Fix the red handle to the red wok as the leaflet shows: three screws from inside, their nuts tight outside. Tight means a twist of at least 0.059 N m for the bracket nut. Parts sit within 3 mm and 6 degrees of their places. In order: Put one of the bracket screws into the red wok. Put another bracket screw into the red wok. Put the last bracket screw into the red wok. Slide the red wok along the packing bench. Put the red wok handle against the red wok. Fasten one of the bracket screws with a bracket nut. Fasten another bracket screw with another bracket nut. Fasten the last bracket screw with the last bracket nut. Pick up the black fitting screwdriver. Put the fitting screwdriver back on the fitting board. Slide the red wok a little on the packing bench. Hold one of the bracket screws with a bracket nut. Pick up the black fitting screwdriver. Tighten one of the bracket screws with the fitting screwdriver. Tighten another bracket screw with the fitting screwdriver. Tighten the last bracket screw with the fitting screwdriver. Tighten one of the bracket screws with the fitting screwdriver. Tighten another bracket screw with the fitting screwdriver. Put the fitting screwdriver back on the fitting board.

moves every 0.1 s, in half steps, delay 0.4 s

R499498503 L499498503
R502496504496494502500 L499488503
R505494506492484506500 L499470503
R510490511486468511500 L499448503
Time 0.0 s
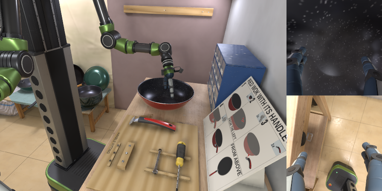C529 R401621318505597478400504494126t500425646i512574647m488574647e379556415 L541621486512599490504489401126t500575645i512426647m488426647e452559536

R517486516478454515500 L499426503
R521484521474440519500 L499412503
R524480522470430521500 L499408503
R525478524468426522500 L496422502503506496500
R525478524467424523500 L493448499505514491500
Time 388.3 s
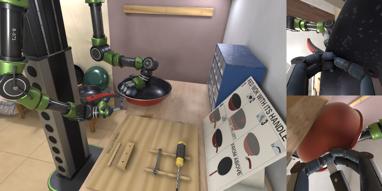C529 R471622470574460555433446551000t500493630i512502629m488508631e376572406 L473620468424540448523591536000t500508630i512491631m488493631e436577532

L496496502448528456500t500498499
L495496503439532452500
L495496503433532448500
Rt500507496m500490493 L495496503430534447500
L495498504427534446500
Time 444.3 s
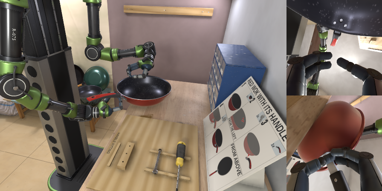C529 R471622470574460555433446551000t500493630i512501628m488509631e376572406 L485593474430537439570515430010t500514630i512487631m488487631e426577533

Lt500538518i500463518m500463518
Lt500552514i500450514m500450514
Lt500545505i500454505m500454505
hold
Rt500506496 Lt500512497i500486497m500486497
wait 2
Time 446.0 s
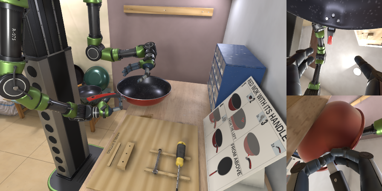C529 R471622470574460555433446551000t500493630i512501628m488509631e376572406 L488591469433537435570504429094t500556646i512445647m488446646e428577533

L541480358454480460500t500488500i500512500m500511500
L539480355456476464500t500495500i500505500m500505500
L536482354462472467500t500495500i500505500m500504500
L534486355470466470500
L534490355479462475500t500492498i500506499m500506499
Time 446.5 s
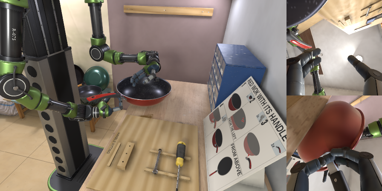C529 R471622470574460555433446551000t500493630i512501628m488509631e376572406 L497588444447531421568460439059t500539646i512462647m488464647e434577532

L534498355488458479500t500497500i500502500m500502500
L533508356500456487500t500499500m500499500
L528520355514456491500t500502500i500499500m500498500
L515536357528460502500t500502500i500499500
L506548360539466512500
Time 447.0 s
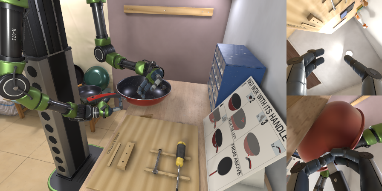C529 R471622470574460555433446551000t500493630i512501628m488509631e376572406 L505585414470520407566434464043t500531645i512470646m488470646e442577527

L508550374544466523500
L521546392549462528500
L542540422549458528500
L561540451551458527500
L574546484553462523500
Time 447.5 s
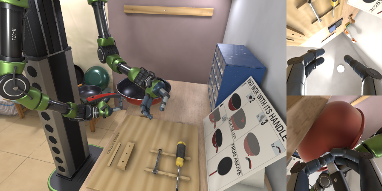C529 R471622470574460555433446551000t500493630i512501628m488509631e376572406 L511591385496533406573437474046t500532645i512469647m488469646e450575514

L583552511557470521500
L579560535558482519500
L571562550558492519500
L555556554548500517500
L540542547536502514500
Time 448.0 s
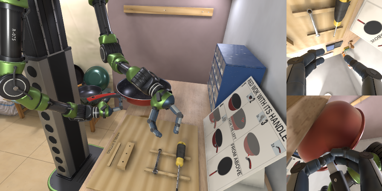C529 R471622470574460555433446551000t500493630i512501628m488509631e376572406 L522601372510564424589460479046t500532645i512469647m488469646e457567495

L525526533521502507500
L511510519511502504500
hold
hold
hold
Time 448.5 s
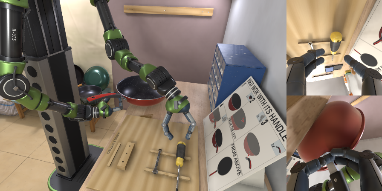C529 R471622469574460555433446551000t500493630i512501628m488509631e376572406 L534613380505585448594478474046t500532645i512469647m488469646e467560486

hold
hold
hold
L502498504
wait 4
L499512494t500498500i500502500m500501500
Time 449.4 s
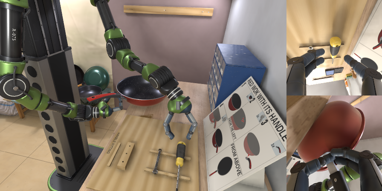C529 R471622469574460555433446551000t500493630i512501628m488509631e376572406 L536614383503588452594481472046t500532645i512469647m488469646e468559485

L499526485t500494499i500505499m500504500
L499538476t500498500i500502500m500501500
L500540473t500501500i500499500
L499540476
L499538480
L499536485
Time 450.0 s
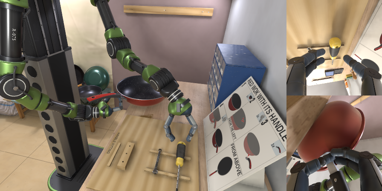C529 R471622469574460555433446551000t500493630i512501628m488509631e376572406 L536616382503588452594481472043t500530645i512471646m488470646e469558484

L499532489
L499520494
L497510499
hold
hold
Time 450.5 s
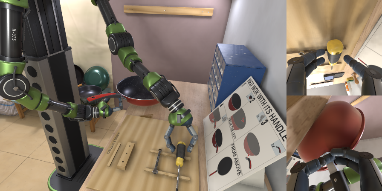C529 R471622469574460555433446551000t500493630i512501628m488509631e376572406 L537625376503588452594481472044t500531645i512470646m488470646e473550476

hold
Lt500497500i500504500m500503500
Lt500496500m500504500
Lt500496500i500504500
Lt500496500i500504500m500504500
Lt500496500i500504500m500504500
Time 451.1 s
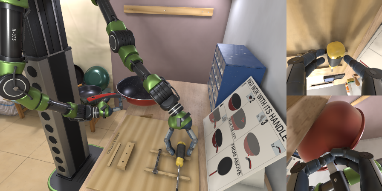C529 R471622469574460555433446551000t500493630i512501628m488509631e376572406 L536628375503588452594481472044t500531645i512470646m488470646e474547473

Lt500496500i500504500m500504500
Lt500496500i500504500m500504500
Lt500499500i500504500m500504500
Lt500497499i500503499m500502499
Lt500486495i500510497m500510497
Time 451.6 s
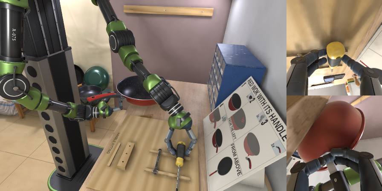C529 R471622469574460555433446551000t500493630i512501628m488509631e376572406 L536628375503588452594481472033t500526645i512476646m488476646e474547473

Lt500476490i500517494m500517494
Lt500474489i500520493m500520493
Li500521492m500521492
hold
hold
L500478504
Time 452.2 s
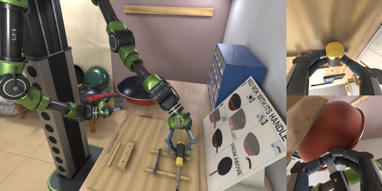C529 R471622469574460555433446551000t500493630i512501628m488509631e376572406 L536628376503588452594481472026t500521644i512479646m488478646e474547473

L499458507
L498440510
L498430510
L496430511
L496434511
L493452512494498496500
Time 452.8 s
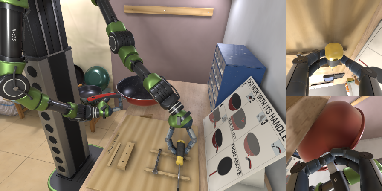C529 R471622469574460555433446551000t500493630i512501628m488509631e376572406 L537625376503588452594481472025t500520644i512479646m488478646e473549475

L492468515487494491500
L486478522475490485500
L485476529465490479500
L477472540457496474500
L471466550452506470500
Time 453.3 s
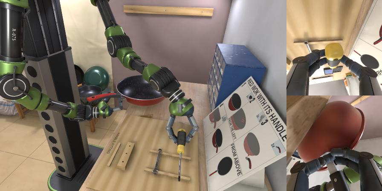C529 R471622469574460555433446551000t500493630i512501628m488509631e376572406 L536613377504587452594480472025t500520644i512479646m488478646e470555481

L462464560452518470500
L461462570454528469500
L464454582455534466500
L471444592455534466500
L481432603456532464500
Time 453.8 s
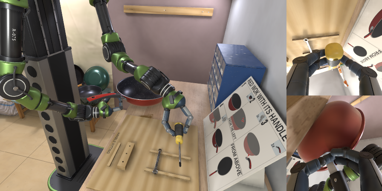C529 R471622469574460555433446551000t500493630i512501628m488509631e376572406 L534608383518573434591462483025t500520644i512479646m488478646e460567495

L488422613458532465500
L487420621466532466500
L483426626475532467500t500478491m500522492
L474442630491534471500
L469460635506534475500
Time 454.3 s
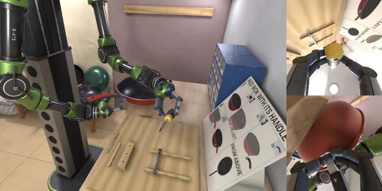C529 R471622469574460555433446551000t500493630i512501628m488508631e376572406 L527597398515545412575437481025t500520644i512479646m488478646e450575516

L470478641522532481500
L476494643534524484500
L481504645544516490500
L485508645549508492500
L490510645556502495500
